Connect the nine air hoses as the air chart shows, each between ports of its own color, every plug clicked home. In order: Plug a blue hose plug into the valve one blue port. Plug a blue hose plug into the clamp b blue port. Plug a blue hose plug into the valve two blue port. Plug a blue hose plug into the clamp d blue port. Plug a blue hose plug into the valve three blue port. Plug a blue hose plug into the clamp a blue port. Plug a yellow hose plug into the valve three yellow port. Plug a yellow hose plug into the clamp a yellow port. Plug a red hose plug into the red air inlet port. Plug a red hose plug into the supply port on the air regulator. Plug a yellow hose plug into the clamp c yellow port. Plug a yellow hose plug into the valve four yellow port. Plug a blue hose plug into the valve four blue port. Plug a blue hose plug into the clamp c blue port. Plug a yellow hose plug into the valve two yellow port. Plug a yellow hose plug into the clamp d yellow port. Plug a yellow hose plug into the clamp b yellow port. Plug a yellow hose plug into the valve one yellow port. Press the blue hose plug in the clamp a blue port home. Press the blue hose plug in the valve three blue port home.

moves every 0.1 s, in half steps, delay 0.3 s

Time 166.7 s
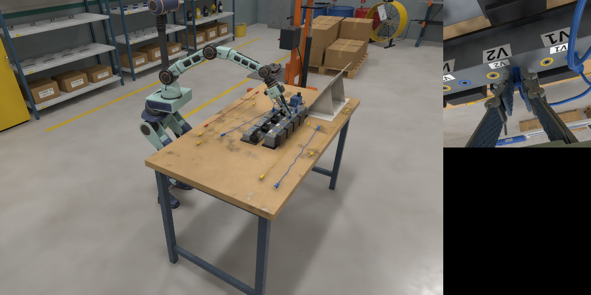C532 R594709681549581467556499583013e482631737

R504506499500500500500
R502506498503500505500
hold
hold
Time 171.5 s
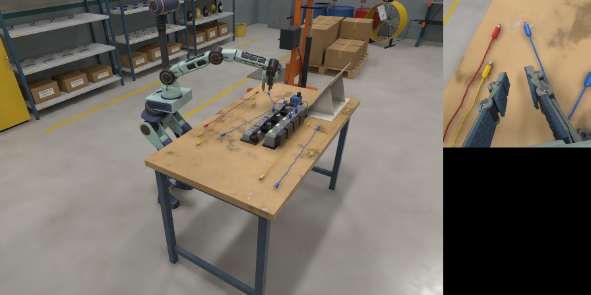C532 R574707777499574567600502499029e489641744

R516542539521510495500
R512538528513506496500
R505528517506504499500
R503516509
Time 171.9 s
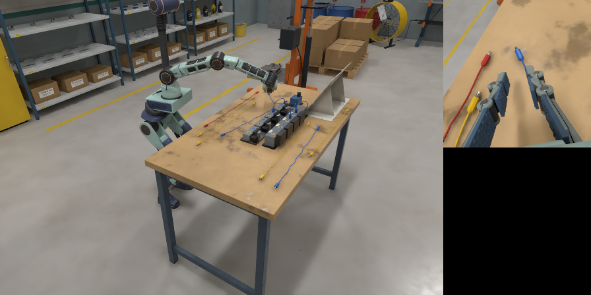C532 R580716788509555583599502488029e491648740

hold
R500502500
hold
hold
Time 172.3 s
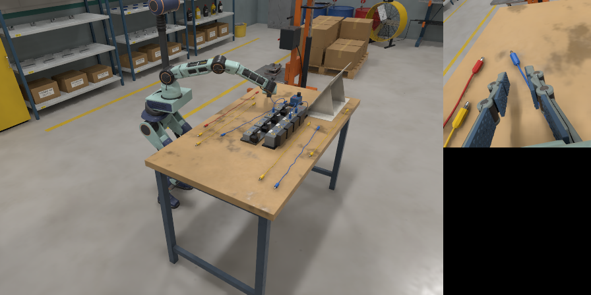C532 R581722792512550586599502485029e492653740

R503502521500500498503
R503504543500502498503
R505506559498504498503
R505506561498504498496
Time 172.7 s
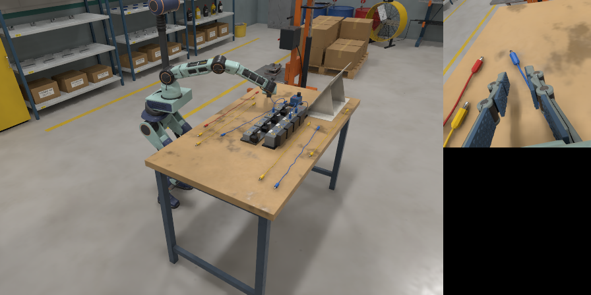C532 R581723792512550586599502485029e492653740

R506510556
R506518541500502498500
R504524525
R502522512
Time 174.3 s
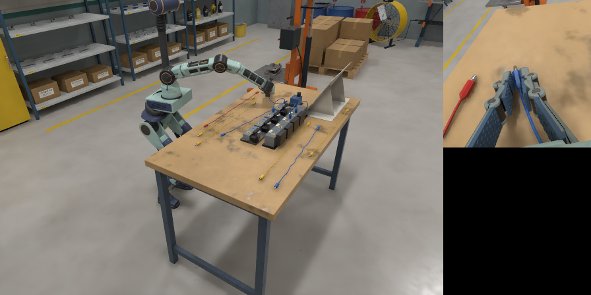C532 R583729811516549586598500482013e494654747

hold
R501488494494498501500
R500468488488496502500
R492436474482492501500
R486418459478490501500
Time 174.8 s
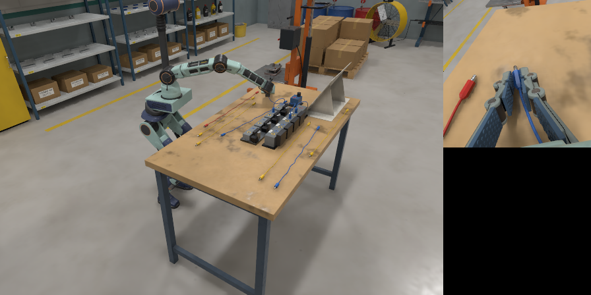C532 R583729811516550585598500482013e494654747

R484412449474486500500
R482416445470486497500
R481416440469486493500
R479414438469484491500
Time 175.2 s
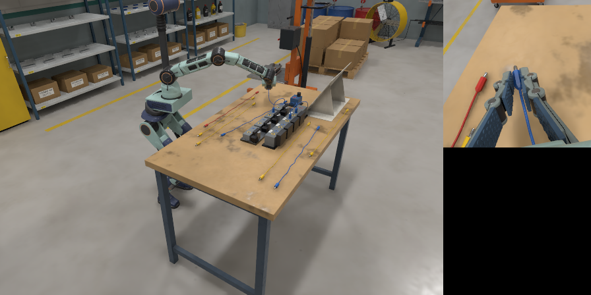C532 R581715804511562578599498488013e491643750

R481416436469484491500
R479420436469486489500
R480420432468486487500
R478422432468486487500
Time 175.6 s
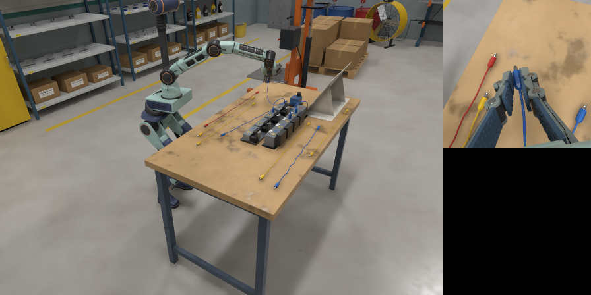C532 R577696791507578562600491500013e486630753

R478428430468488487500
R479426428468488485500
R477428426470488485500
R477432424468488487500
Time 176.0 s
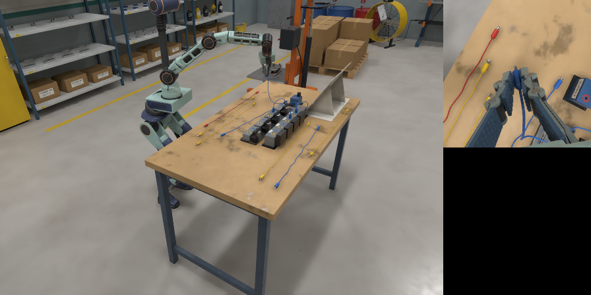C532 R572679776511590543597482513013e478620755

R476434419470488487500
R474436417470488487500
R473444413471488490500
R473450411471488491500
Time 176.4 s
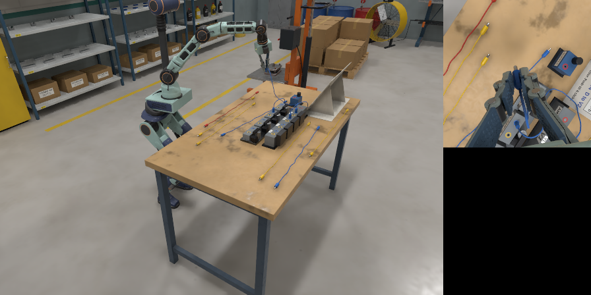C532 R567663760518596522593476527013e469610756

R472458409473488494500
R468466404473488494500
R471478402475486494500
R469486400476486496500
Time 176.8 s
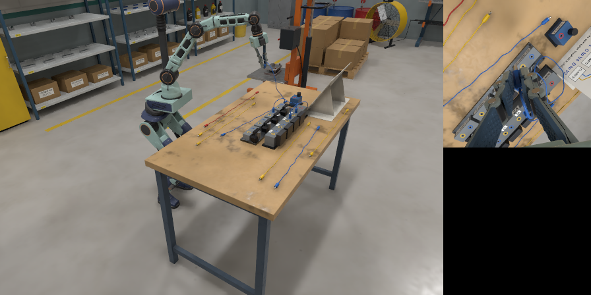C532 R561651740525597503588475541013e460603756

R469500398480486499500
R471512402480486501500
R471526402480484501500
R471536411484484502500
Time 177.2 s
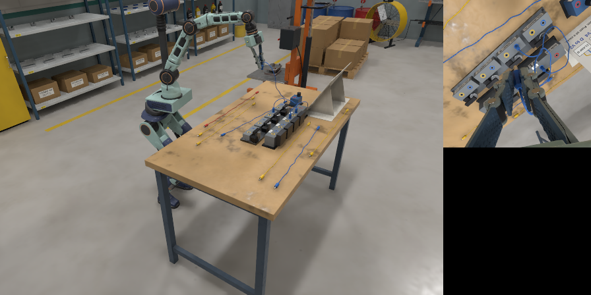C532 R554647719530595489582481554013e452598753

R473550413486484502500
R476560419486482502500
R477566426488482500500
R478570430488482500500
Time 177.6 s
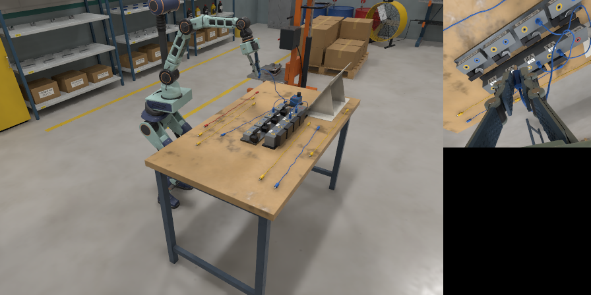C532 R548654697531593480575490566013e448596750

R480576434490480500500
R481580438492480499500
R483586441492480497500
R486586449492480497500
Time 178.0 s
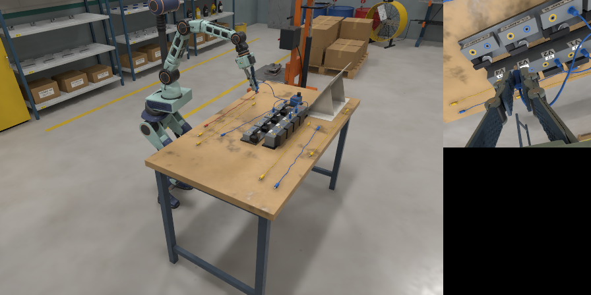C532 R543669681533591476564497576013e446596745

R487590453493480495500
R487592455493480493500
R489584464495484493500
R493570477497490495500
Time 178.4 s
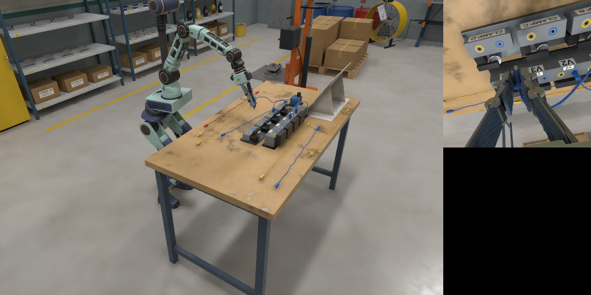C532 R540688668539589476552500586013e446599737

R496548487498494498500
R499528496
R500510500
hold
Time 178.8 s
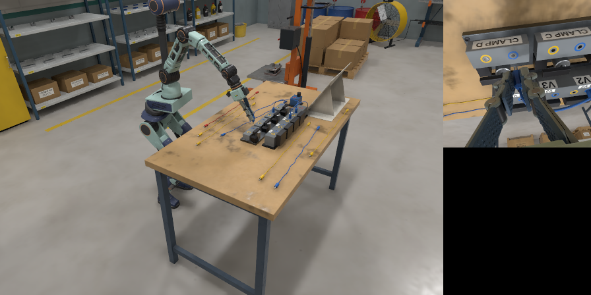C532 R538706661544587478542502591013e447603727

hold
hold
R500502500500500498500
R500506498501500496500
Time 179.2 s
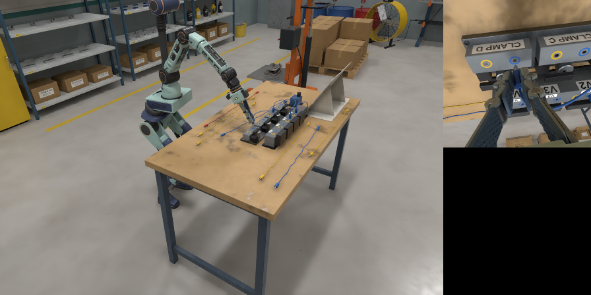C532 R538708661545587478542502591013e447604725

R500508498501500494500
R500510498499500494500
R500510500499500494500
R500510500
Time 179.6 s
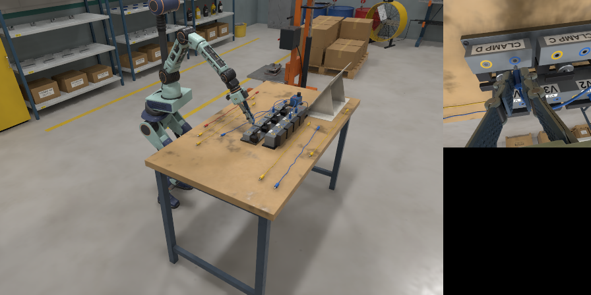C532 R538709661547586478542501591013e447605725

R500510500500498498500
R500510500
R500510500
R500510500
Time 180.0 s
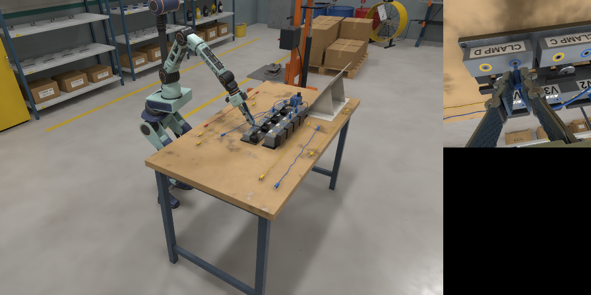C532 R538711660550584478542500591013e445605723

R500510500
R500512500
R500514500
R500516500
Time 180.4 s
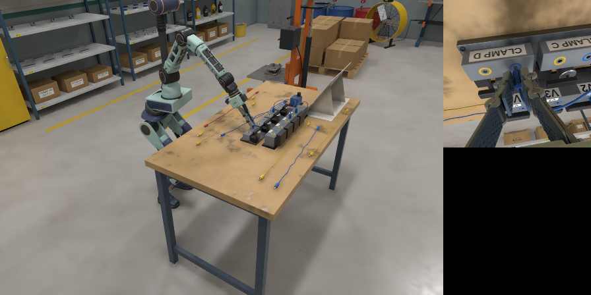C532 R538713660550584478541499591013e445606721

R500516500
R500520500
R502524500
R502526500
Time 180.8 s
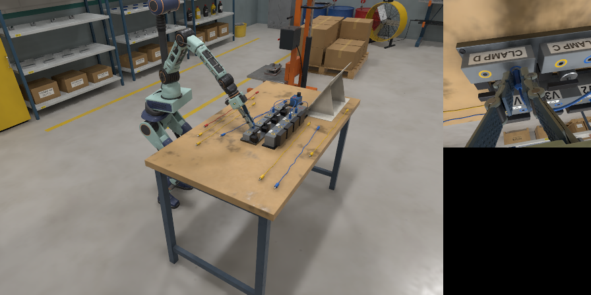C532 R538714660550583478541499591013e445606720

R502528500
R500528500
R500532500
R500538500
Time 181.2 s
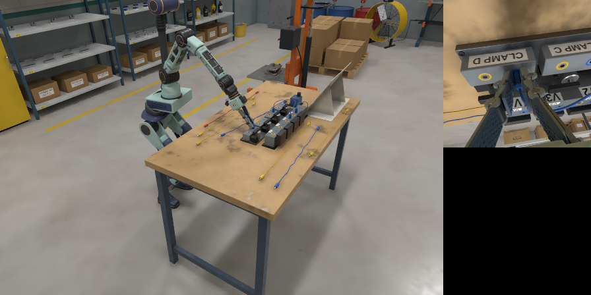C532 R538716660551583477541500591013e446607720

R502504498502500502500
hold
R500504500
hold
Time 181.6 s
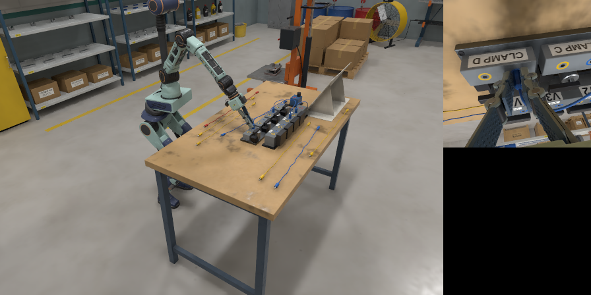C532 R538716660552582477541500591013e445607719

hold
hold
R500504502502500502516
hold
hold
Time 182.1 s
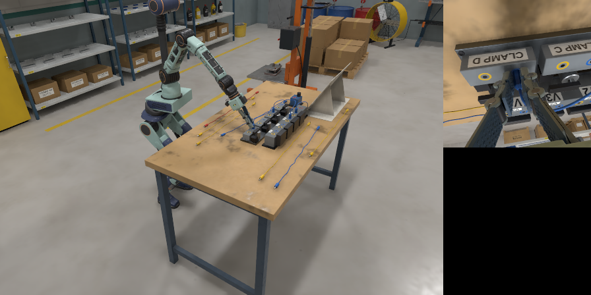C532 R538716660551583477541500591013e445607719

hold
R498498500
R493488503500500502500
R487476508501498504500
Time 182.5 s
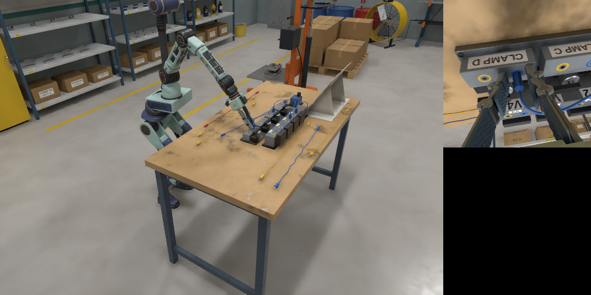C532 R538716660550584478541499591029e446607720

R482468511503490509500
R478470511505484517500
R480476513509478524500
R481488517508476526500
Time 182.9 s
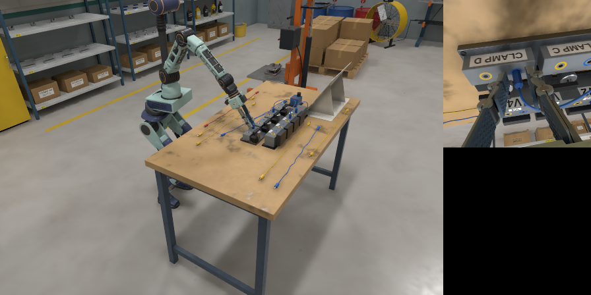C532 R537714661549584479541500591029e445605721

R481494517508474528500
R481494517508474530500
R481496517506476529500
R481498519504476529500
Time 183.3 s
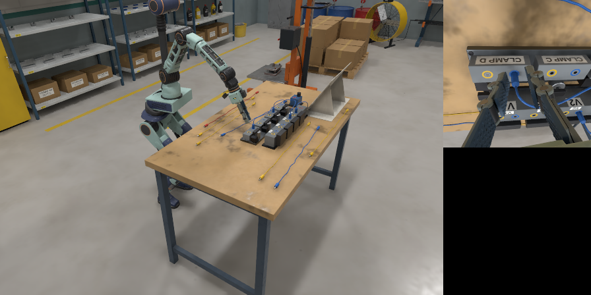C532 R532709665538592490526500597029e445605722

R479500519501476531500
R481500519501478531500
R481502519499478530500
R481502519499478530500
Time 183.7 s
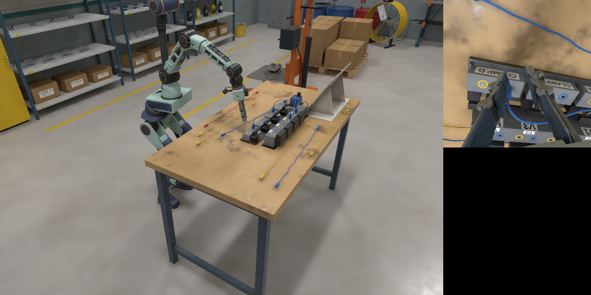C532 R527707669518598499507500600029e450609721

R481502517497478530500
R481500517495476532500
R483500518493478531500
R483502516493478531500
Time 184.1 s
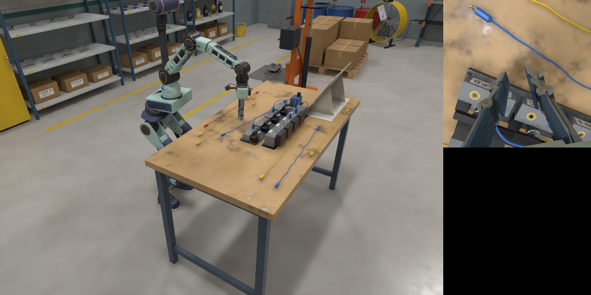C532 R523708673495600500490499599029e457613722

R482506513491478529500
R482508509491478529500
R487512508490478529500
R490516502488476528500
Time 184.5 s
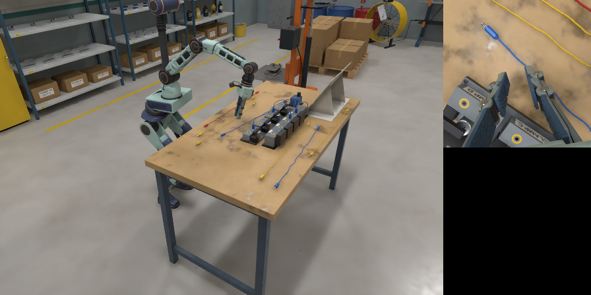C532 R519708677472596493472499596029e465618725

R492518499486476528500
R492518497486478528500
R494518497484478526500
R494516497484476526500
